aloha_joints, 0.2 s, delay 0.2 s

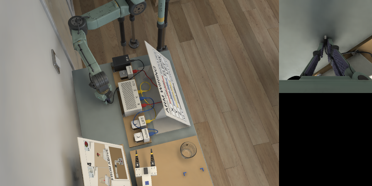R joints 49 95 -87 91 95 -93 -31, 779 -32 20, 0 0 -100, -96 29 0, 11. Torso joints 570. Base. Camera 1357 334 1504, -40 -12 -91, -23 97 -2
[0.851, 1.661, -1.516, 1.582, 1.658, -1.625, -0.541, 0.09, 0.570, 0.000, 0.000, 0.000]

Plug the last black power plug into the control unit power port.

[0.910, 1.713, -1.440, 1.689, 1.723, -1.681, -0.645, 0.00, 0.571, 0.000, 0.000, 0.000]
